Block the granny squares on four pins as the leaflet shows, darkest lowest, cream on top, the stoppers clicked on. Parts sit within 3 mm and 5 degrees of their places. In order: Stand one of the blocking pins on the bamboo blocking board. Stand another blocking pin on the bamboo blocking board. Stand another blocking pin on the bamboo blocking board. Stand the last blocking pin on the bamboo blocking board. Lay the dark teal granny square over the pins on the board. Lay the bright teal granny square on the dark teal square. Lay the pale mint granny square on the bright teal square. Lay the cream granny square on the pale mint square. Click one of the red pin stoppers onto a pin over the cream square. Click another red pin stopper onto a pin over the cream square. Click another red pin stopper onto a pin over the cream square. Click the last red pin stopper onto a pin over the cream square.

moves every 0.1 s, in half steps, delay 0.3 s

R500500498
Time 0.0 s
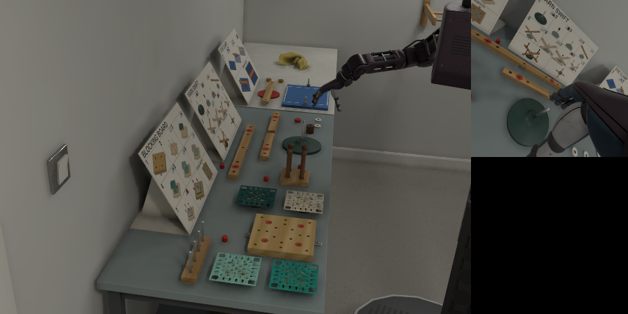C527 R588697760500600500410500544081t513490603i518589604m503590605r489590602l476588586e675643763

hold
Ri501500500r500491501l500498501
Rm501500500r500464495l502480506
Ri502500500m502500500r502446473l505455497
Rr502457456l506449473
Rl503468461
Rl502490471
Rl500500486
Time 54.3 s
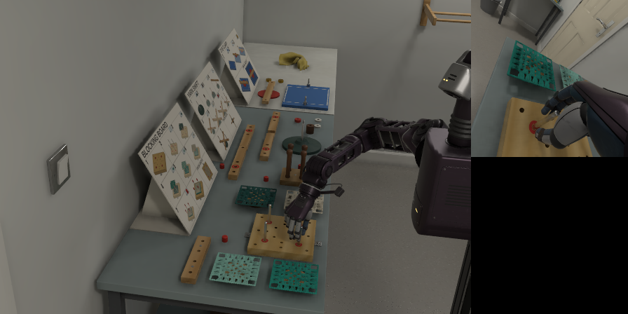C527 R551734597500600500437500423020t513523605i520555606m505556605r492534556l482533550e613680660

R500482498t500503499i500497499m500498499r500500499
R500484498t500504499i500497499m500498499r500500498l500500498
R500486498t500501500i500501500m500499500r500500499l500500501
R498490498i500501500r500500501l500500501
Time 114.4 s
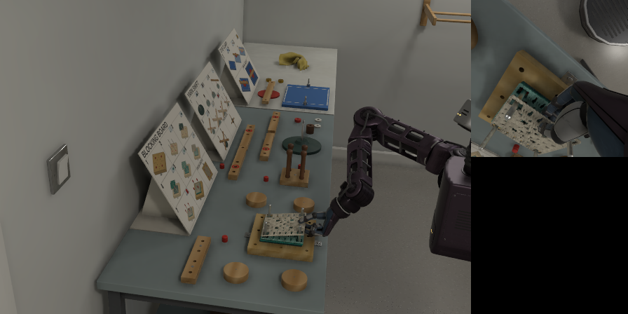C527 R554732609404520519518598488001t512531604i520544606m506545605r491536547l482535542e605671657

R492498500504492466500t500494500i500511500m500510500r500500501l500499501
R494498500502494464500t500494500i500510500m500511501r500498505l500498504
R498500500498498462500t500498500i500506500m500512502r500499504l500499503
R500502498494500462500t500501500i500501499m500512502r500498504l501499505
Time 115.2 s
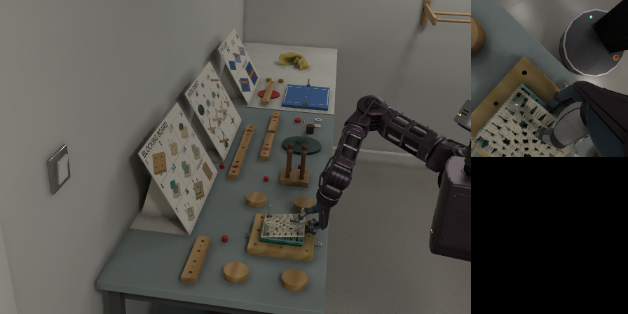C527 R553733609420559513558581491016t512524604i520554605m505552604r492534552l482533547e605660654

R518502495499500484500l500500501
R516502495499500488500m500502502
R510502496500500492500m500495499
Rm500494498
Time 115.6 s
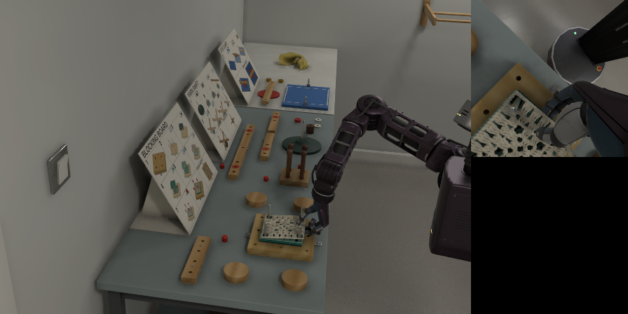C527 R555734609430571511570570489019t512525604i520553605m505559606r492534555l482533550e604659652

R496500500m500495499
R492500500
hold
hold
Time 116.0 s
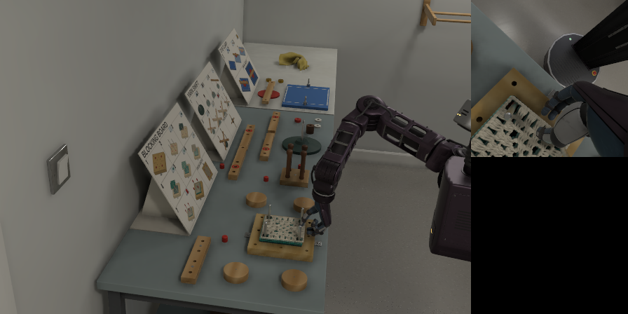C527 R557734609434574511573567489017t512525604i520553605m505555605r492534555l482533550e603660652

hold
R506492496500500506500t500493500i500507500m500507499
R512484495500500510500m500507500
R518464495501500512500
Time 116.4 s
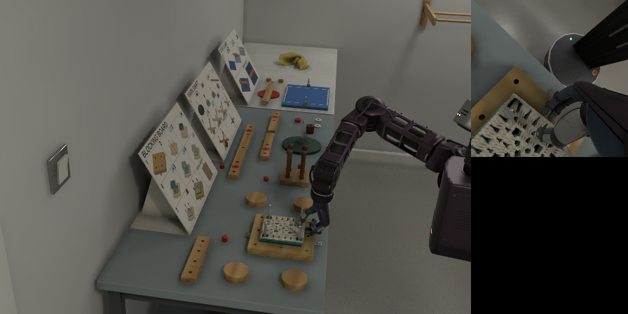C527 R556734609434574511573567489016t512525604i520553605m505554606r492534555l482533550e603660652

R518448495503500512500
R512432497502500510500e526454505
R506426498502500506500
R502424496502500506500
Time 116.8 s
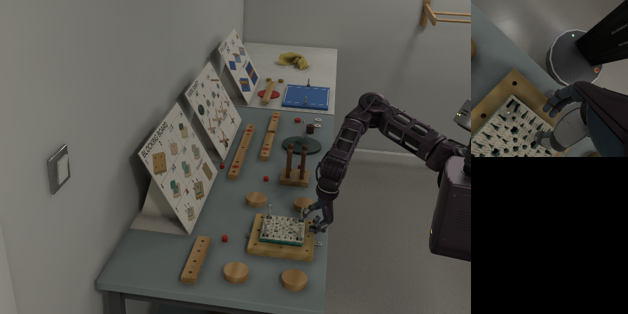C527 R558729608429570511569572489029t512518604i520560605m505561605r492534555l482533550e605658653

R502430496
R502444498500500504500
R502462498
R500480498502500502500
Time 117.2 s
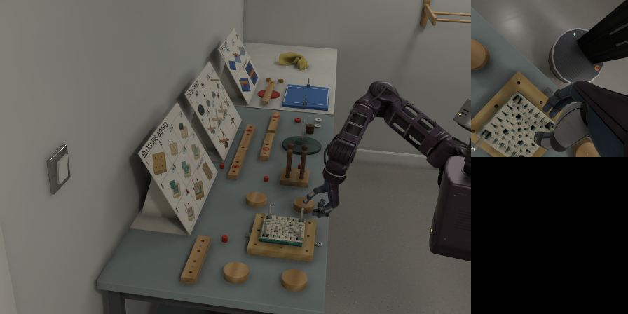C527 R560715608425566512565576490030t512518604i520560605m505561606r492534555l482533550e610649654

hold
hold
hold
B501500499
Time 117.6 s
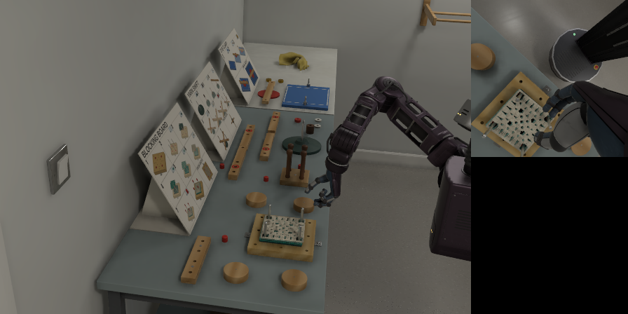C527 R560708608425565512564576490030t512518604i520560605m505561606r492534555l482533550e613645655

B509499495
B524496487
B538493480
B546492476
B544493477
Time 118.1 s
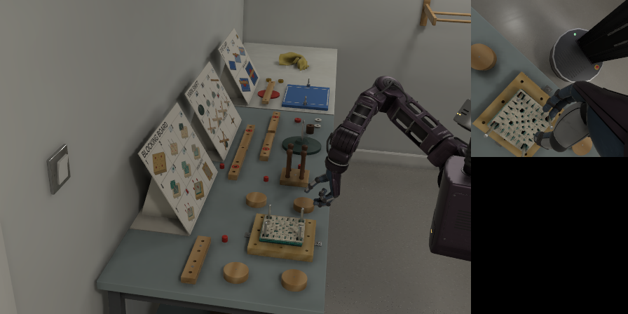C527 R560707609424564513563577490030t512518604i520560605m505561606r492534555l482533550e613645655

B535494480
B519497489
hold
hold
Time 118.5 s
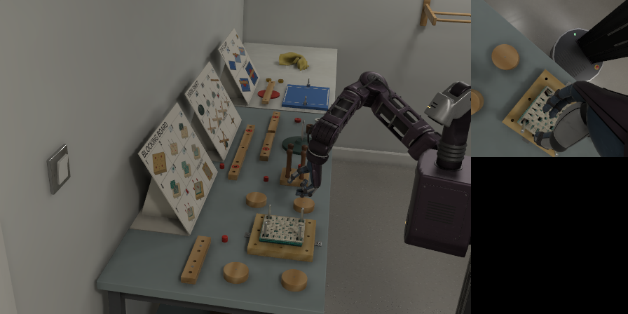C527 R548708623425564517563576486030t512518604i520560605m505561606r492534555l482533550e604645667

hold
hold
hold
hold
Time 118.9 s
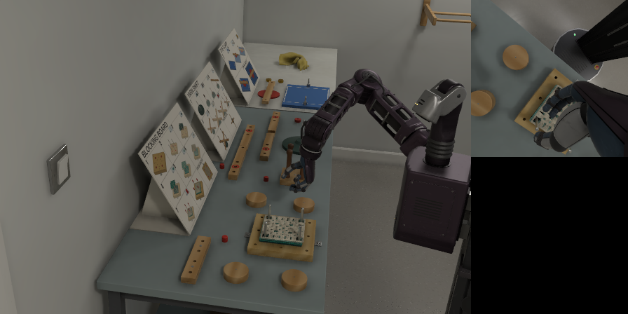C527 R544708629426564519562577485030t512518604i520560605m505561606r492534555l482533550e601645670

hold
hold
R500500498500502500500
R494500498498508502500
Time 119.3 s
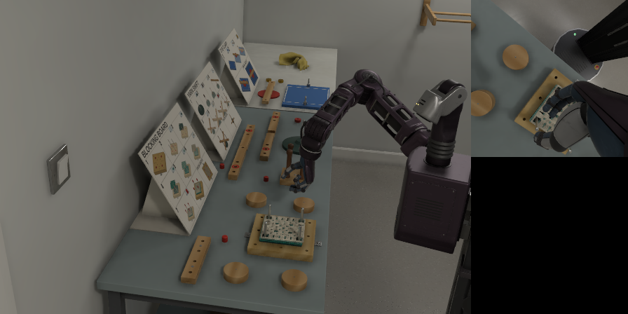C527 R544708629426564519562577485030t512518604i520560605m505561606r492534555l482533550e601645670

R488500497496516504500
R480500495492528506500
R474500495488540507500
R466500492483550511500
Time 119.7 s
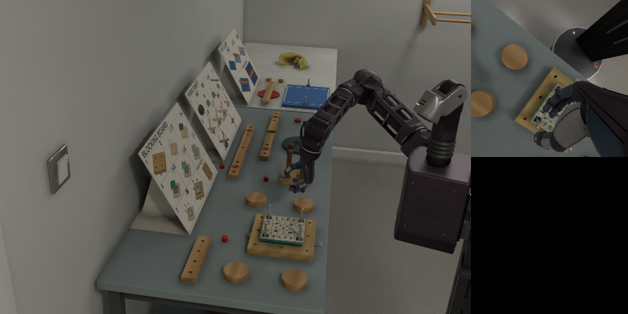C527 R543708629426564521561577482030t512518604i520560605m505561606r492534555l482533550e601645670

R460502490479558513500
R457504488475568513500
R453504486471576515500
R449506482467580514500
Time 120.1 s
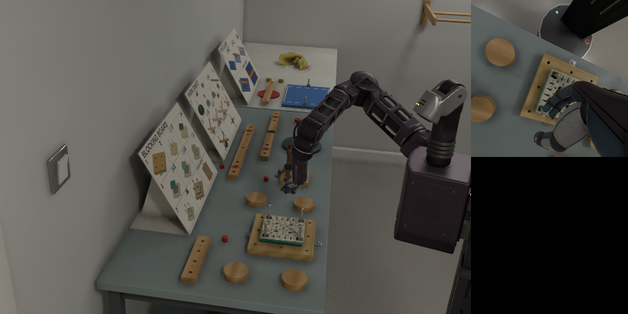C527 R538708629431562536547577458030t512518604i520560605m505561606r492534555l482533550e598646668

R445506477463584516500
R445508475459588514500
R443508471457590514500
R443510469453590514500
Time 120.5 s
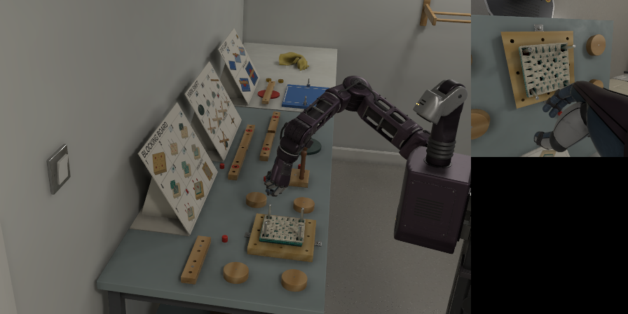C527 R528709627450567556508567426030t512518604i520560605m505561606r492534555l482533550e592649664

R443508467453586514500
R444508465453582514500
R446508465453580512500
R447506467453574510500
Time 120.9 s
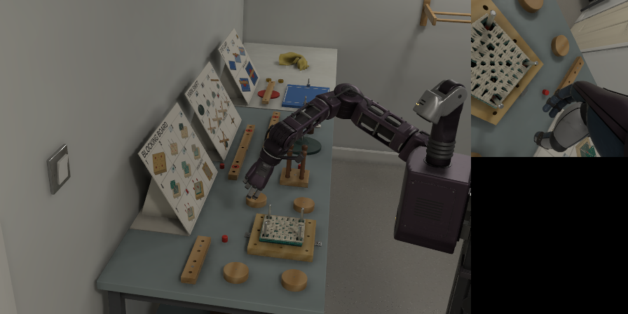C527 R517712621480581555453541422030t512518604i520560605m505561606r492534555l482533550e586653658

R451504470455566510500
R455502472460560508500
R461500476464552506500
R467500478470542507500
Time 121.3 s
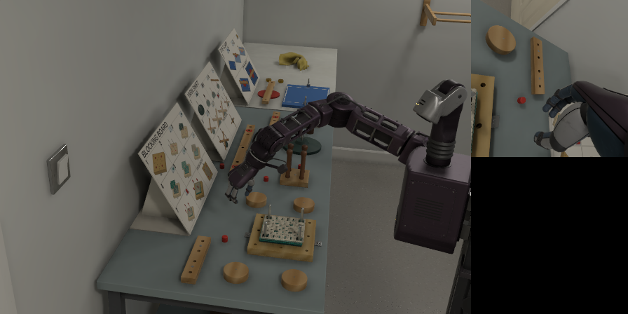C527 R507714614499595531414515451030t512518604i520560605m505561606r492534555l482533550e580658653

R475500485476534507500e493504488
R484500489482524503500
R490498492490514502500
R496500496496506502500
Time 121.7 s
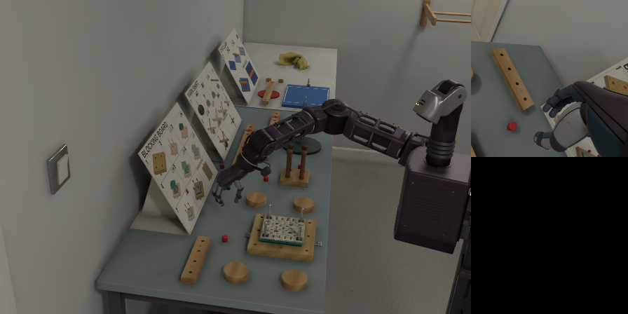C527 R499714609501600509402503478030t512518604i520560605m505561606r492534555l482533550e577662649

hold
hold
R502498498
hold
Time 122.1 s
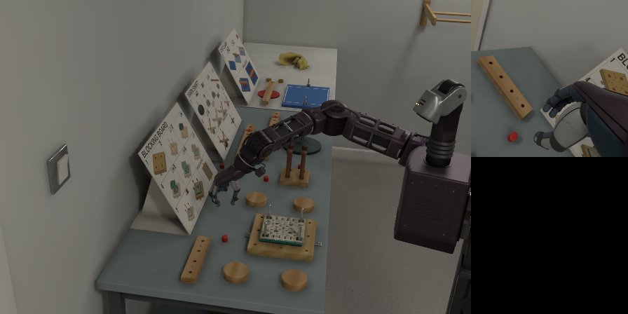C527 R497714607500600500400500490030t512518604i520560605m505561606r492534555l482533550e576662647

hold
hold
R504500498
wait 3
R502510498
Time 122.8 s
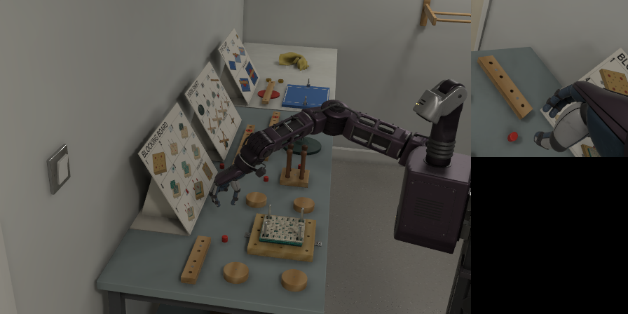C527 R497714607500600500400500490030t512518604i520560605m505561606r492534555l482533550e576662648

R502526498
R502546498
R500558498
R502566498
R502562498
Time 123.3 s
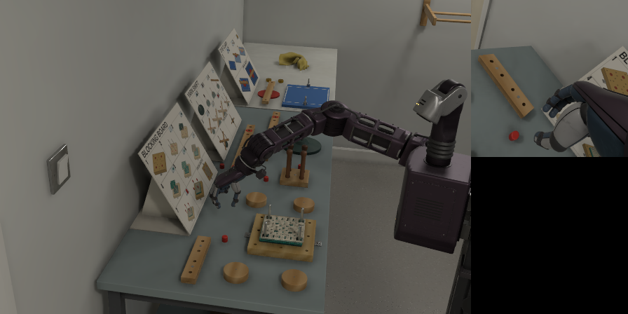C527 R497717608500600500400500490030t512518604i520560605m505561606r492534555l482533550e576664648

R502550498e494524496
R500534498500498500500e494516494
R502516498
hold
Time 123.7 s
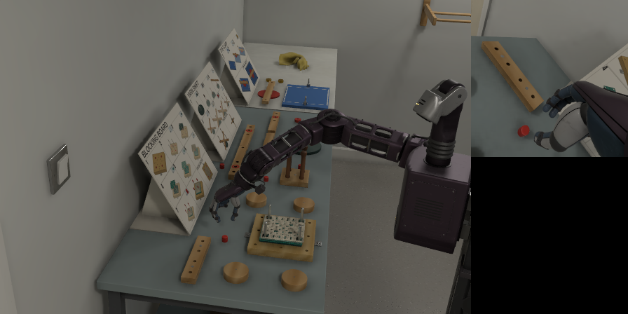C527 R497730608500600500400500490030t512518604i520560605m505561606r492534555l482533550e575671648

hold
hold
R500512498t500501500m500499500
R500526498t501507499i499498500m500496499
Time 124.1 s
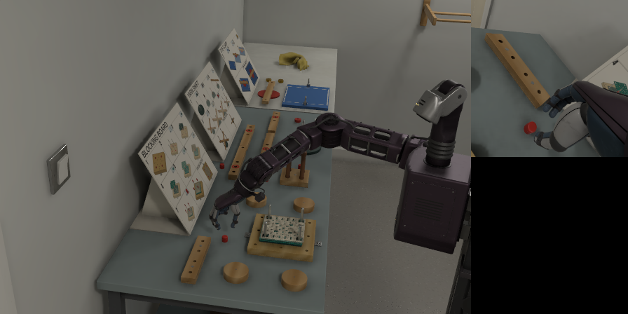C527 R497734608500600500401500489030t512518604i520560605m505561606r492534555l482533550e574673648

R500536496t500502500i500498500m500498500
R500536498t501508499i500497500m500496499r500500499l500500499
R502534498t500498500i500499500m500501500r500500501l501500500
R502528498m500501500r500500501
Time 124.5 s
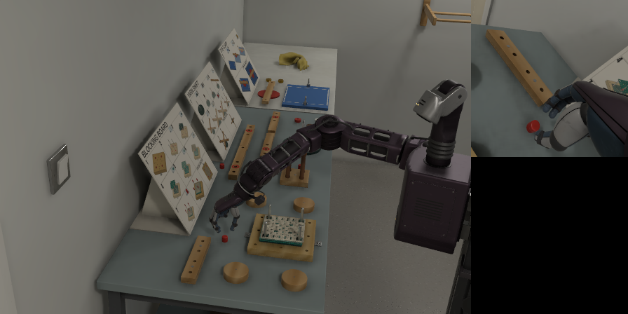C527 R497738608500600500401500489025t513521604i520559605m505559605r492534555l482533550e574674648

R502518498r500500501l500500501
Ri500501500
hold
hold
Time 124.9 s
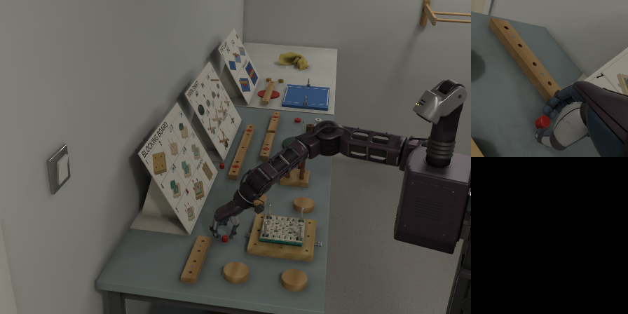C527 R497744607500600500401500489025t513521604i520558605m505559605r492534556l483533550e573679647

Rt500504500i500496500m500495500
hold
Rm500495500
Rt500503500i500496500m500495500
Ri500496500m500495500
Rt500503500i500496500m500495500
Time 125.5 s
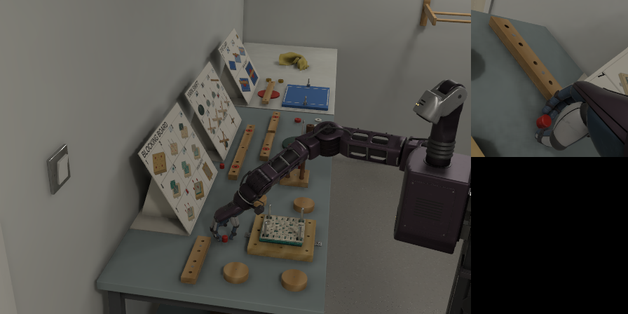C527 R497745607500600500401500489022t513522604i520557605m505556605r492534556l482533550e573680647

Rt500499500i500496500m500495500
Rt500501500i500500499m500499500
Rt500506499i500499500m500498499r500500499l500500499
Rt501511497i499498499m500498498r500500497l501500498
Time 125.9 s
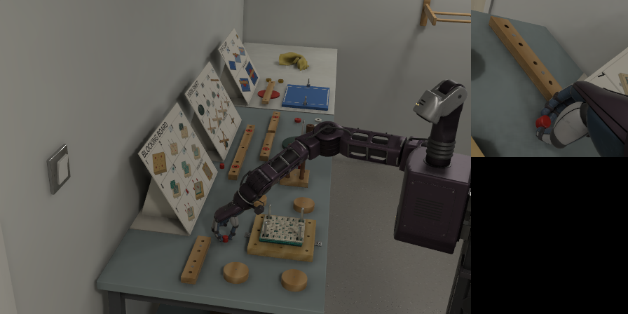C527 R497745607500600500401500489014t513525604i520552605m505550605r492534556l482533550e573680647

R502492498t501509498i499497499m500497498
R500476498t500508498i499494498m500495498l501500498
R504456498r500500498l501500498e504464504
R510436496r500500498e504454506
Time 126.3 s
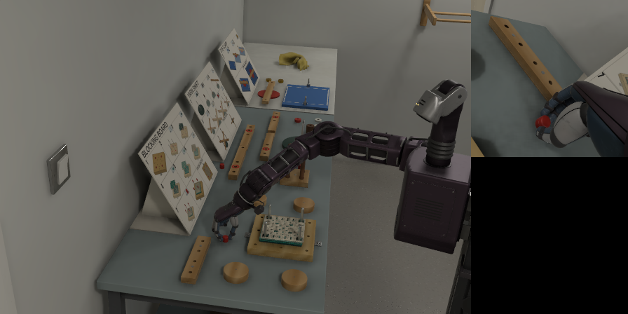C527 R497745607500600500401500489012t513526604i520552605m505549605r492534555l482533550e573680647

R524426493r500500498l500500498
R545420488
R565426485t500509498i499496499r500500498l500500498
R579434482
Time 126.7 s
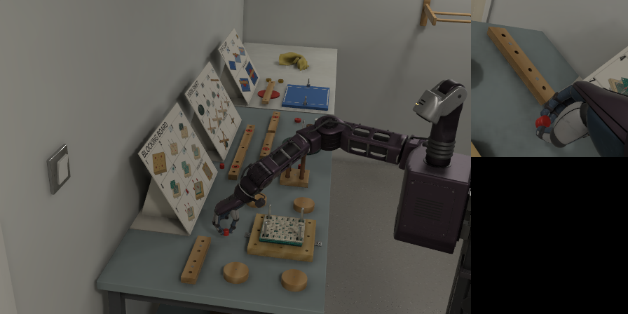C527 R498737607500600500401500489011t513526604i520551605m505549605r492533552l483533547e574674648

R583444482e535442530
R581452482r500501498l500501499
R567468485500502498500
R547484488
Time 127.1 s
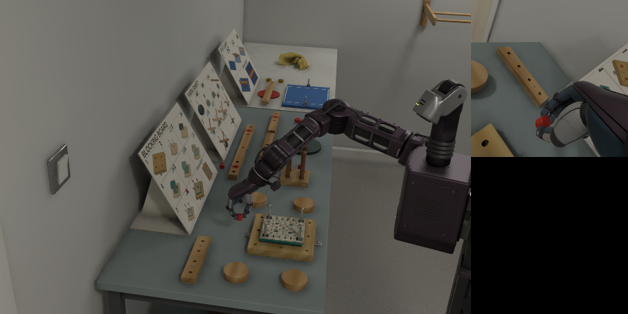C527 R509722605499600500401499489011t513526604i520551605m505549605r492533550l482533545e579662654

R526498493
R512500495r500501499l500501499
R504500496
hold
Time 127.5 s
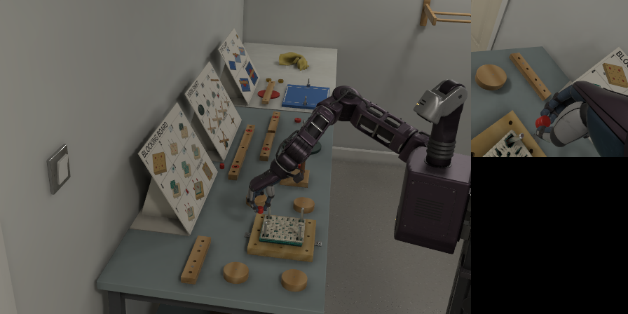C527 R523715602499600500400499490011t513526604i519551605m505549605r492534548l482534544e585655659

hold
Rm500496499r499501499
R502502498
R510512494
R516522493
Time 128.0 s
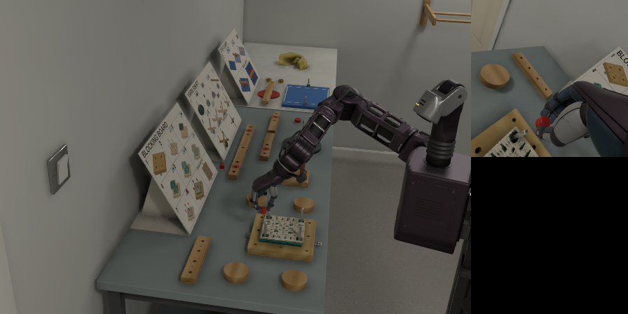C527 R524715602500600500400500490011t513526604i519551605m505549605r492535548l482535543e585654659

R514526493
R506528496
R502524498
R500520498
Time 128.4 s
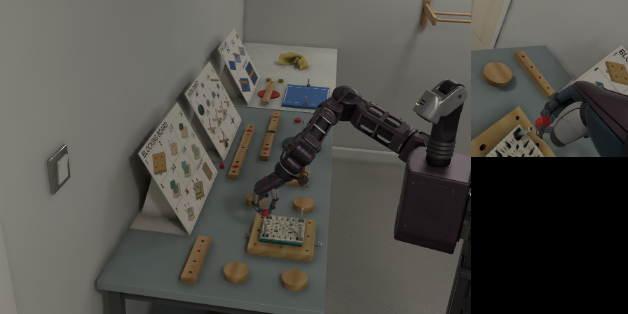C527 R526717601500600500400500490011t513526604i519551605m505549606r491536547l482535543e585655659

R500516498
R500514498e496502496
R500508498
hold
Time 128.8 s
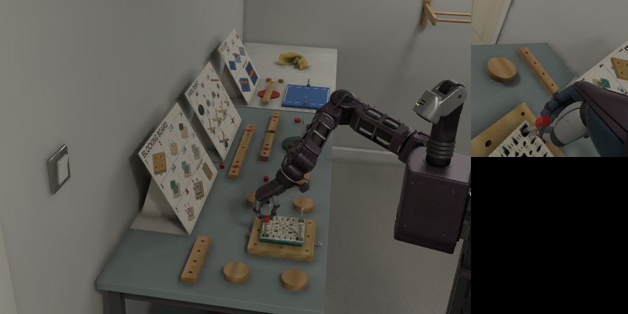C527 R526722601500600500400500490011t513526604i519551605m505549606r491536547l482535543e584659659

R502500498
hold
hold
R500498498t500504499i500498500m500498499
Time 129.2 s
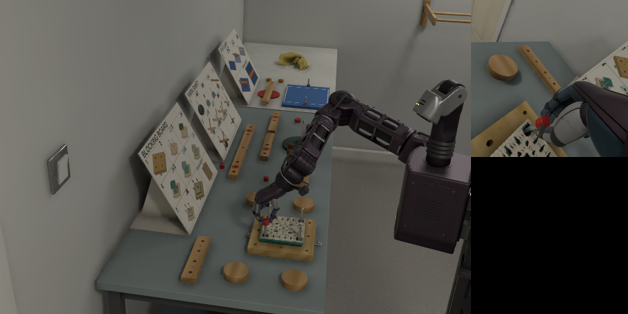C527 R526724601500600500400500490011t513526604i519551605m505549606r491536547l482535543e583659659

R500494498t500501500i500499500m500499500
R500488498t500498500i500502500m500502500
R500482498t500496500i500504500m500504500
R490478498t500491499i500510499m500513499r500500501l500500501
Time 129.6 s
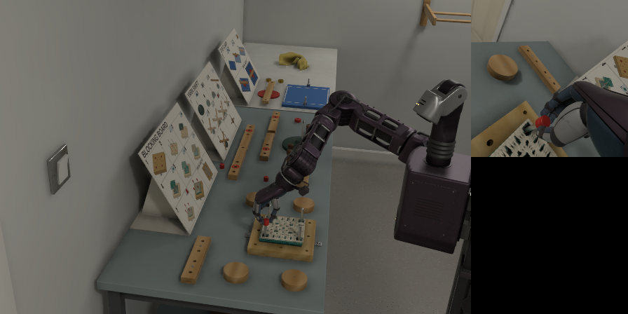C527 R526724601500600500400500490012t513525605i520551606m505549606r491536547l482535543e583659659

R480480495502500498500t500493500i500508500r501497503l500499503
R472488495t500497500i500505500m500507499r500498505
R472496495500500498500m500501500r500499503l501499504
R482500497r500500502l500500503
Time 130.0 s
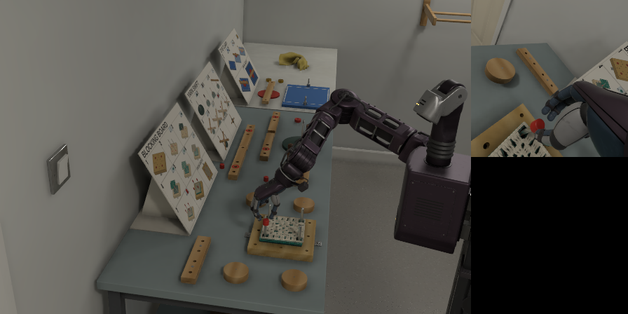C527 R525721601500600500400500490026t513519604i520558605m505557606r491536548l482535544e584657659

Rr500500502
R500500498
Rr500500502l500500501
Rr500500502
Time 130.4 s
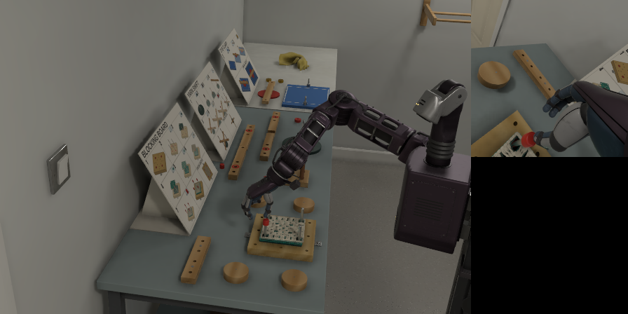C527 R520720601502600500401502490030t513518605i520561605m505561605r492534552l482534548e582657656

R500502498
R502510498r500500502
R502516500l501499501
R502518500
R500522500
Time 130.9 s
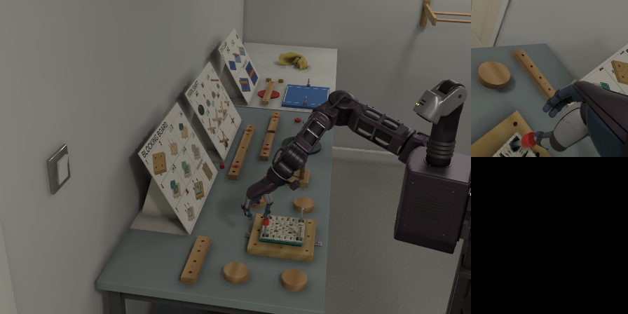C527 R520721601502600500400502490030t513518605i520561605m505561605r492533555l481534549e582658656

R500524500
Rt499497501
hold
R498514502t499495502
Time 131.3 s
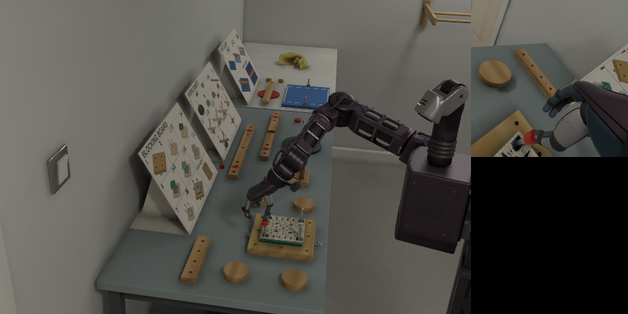C527 R521722601501600500400501490028t513520604i520561605m505561605r492533556l482533550e582659656

R498504500t499494502
R504496500t498493502
R514488499502500502500
R526490497t499497500e512482509
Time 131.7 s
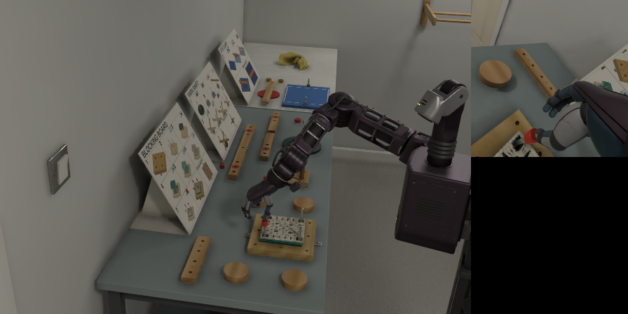C527 R521722601502600500401502490027t513521604i520561605m505561605r492533556l482533550e582659656

R534502496500500504500t500501499
R530516497t501503499
R516526499
R504522500
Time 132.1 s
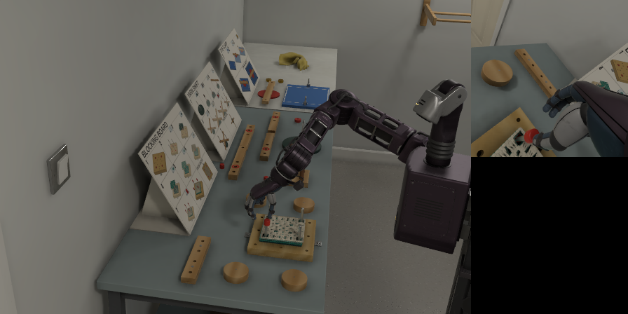C527 R524720601501600500400501490033t512515605i520561605m505561605r492533556l482533550e583657657

R500512498
hold
hold
Rt500505500i500495500m500495500
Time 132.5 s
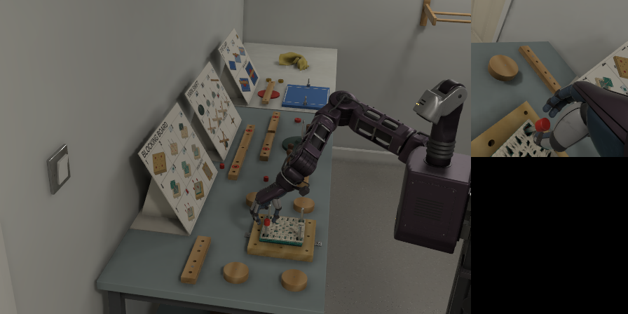C527 R527725601500600500400500490030t512518605i520561605m505561605r492533556l482533550e583659659

hold
Rt500505500i500495500m500495500
Rt500505500i500495500m500495500
Rt500504500i500495500m500495500
Rt500504500i500495500m500494500
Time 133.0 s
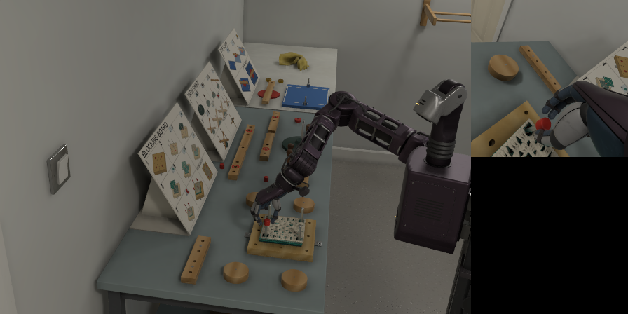C527 R527725601500600500400500490022t513522605i520556605m505556605r492533556l482533550e583659659

Rt500505500i500495500m500494500
Rt500500499i500494500m500499500
Rt500504499i500499500m500498499
Rt501509498i499498499m500496498r500500498l500500498
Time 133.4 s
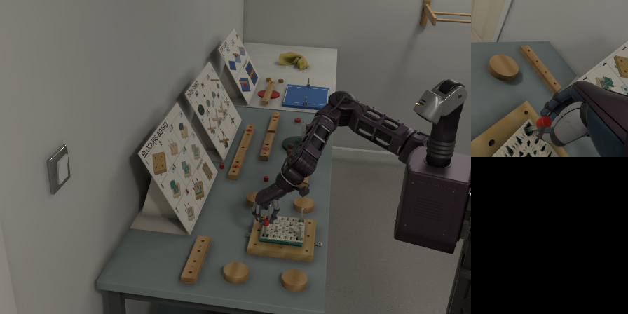C527 R527725601500600500400500490014t513525605i520551606m506551606r492533556l482533550e583659659

Ri499499499
R500492498i499497498r500500497
R502484498l501500498
R504482502m499495498r500500498
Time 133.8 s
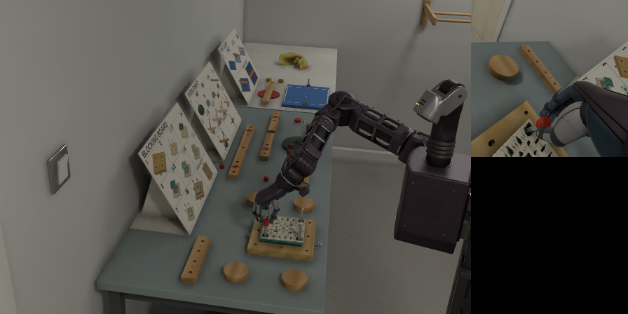C527 R527725601500600500400500490012t513526605i520550606m506551606r492533555l482533549e583659659

R506488504r500500498l500500498
R504494502
hold
hold
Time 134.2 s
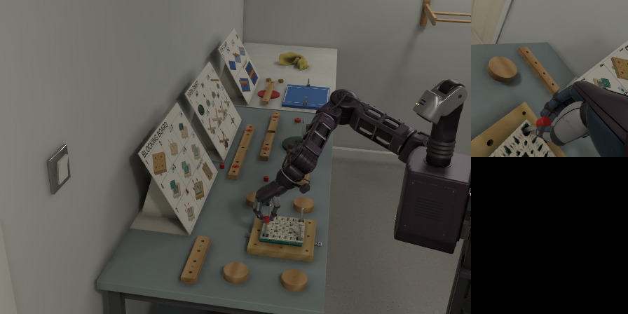C527 R527722601500600500400500490012t513526605i520550605m505550606r492533552l483533547e584658659

Rt500508498r500501499l500501499
hold
R500502496
R498506494
R496512492r500501499
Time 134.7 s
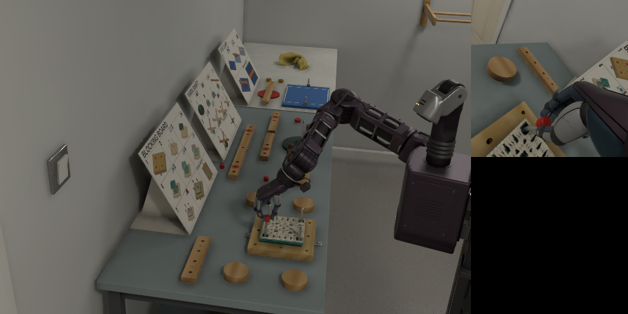C527 R527722602500600500400500490012t513526605i520550605m505550606r492533551l482533546e584658660

R498516494
R500512496
R500506498
hold
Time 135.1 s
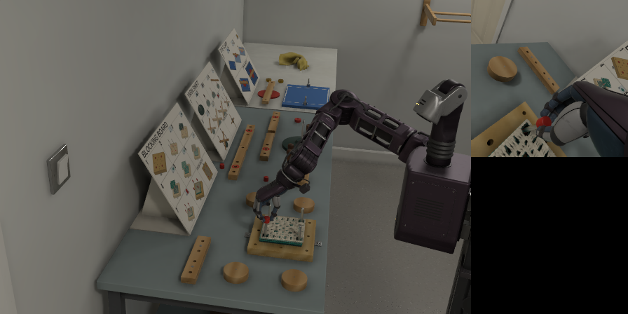C527 R527723601500600500400500490012t513526605i520550605m505550606r492534550l482534545e584658659

hold
hold
Rt500504499i500498500m500498499
R502496498t500501500i500499500m500499500
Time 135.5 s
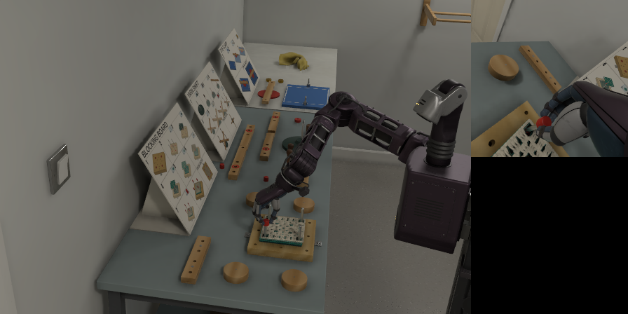C527 R527725601500600500400500490012t513526605i520550605m505550606r492535549l482534545e583660659

R502490498t500498500i500502500m500502500
R500484498t500496500i500504500m500504500
R500470498t500491499i500510499m500511499r500500501l500500501e506476496
R500458498t500493499i500508500r500499503l501499502
R502458498t500496499m500506499r500498503l501498503
